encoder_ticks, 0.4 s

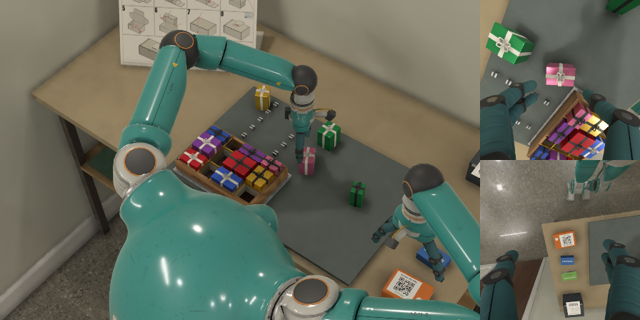R joints 90 88 -60 133 113 -93 -22, 301 -251 279, -1 0 -100, 0 100 0, 126, tips 0 -75 146, 12 74 147, -12 74 147. L joints 97 56 -100 92 -79 67 -92, 491 204 104, 0 1 -100, -81 -59 0, 70, tips 0 44 145, 12 -43 146, -12 -43 147. Torso joints 488. Base. Camera -485 -653 1620, 42 48 -77, 70 -72 -6
3076,3050,1361,3563,3330,990,1793,126,0,-75,146,12,74,147,-12,74,147,3149,2688,912,3093,1144,2813,996,70,0,44,145,12,-43,146,-12,-43,147,488,0,0,2048

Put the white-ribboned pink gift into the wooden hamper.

3076,3051,1361,3563,3331,991,1793,126,0,-75,146,12,74,147,-12,74,147,3140,2659,916,3066,1137,2804,988,71,0,45,145,12,-44,146,-12,-44,147,488,0,0,2048
